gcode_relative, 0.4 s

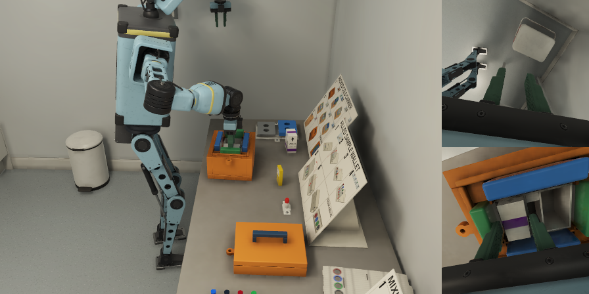R 276 -464 126, 0 0 -100, 31 95 0, 43. L 413 443 356, 1 0 -100, 100 -6 1, 32. Base. Camera -41 -1970 1036, 15 84 -51, 98 -19 -2

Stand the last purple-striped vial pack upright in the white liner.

T1 G91 G1 X42.4 Y14.0 Z47.8 A0.1 B0.0 C-12.3 S57.5
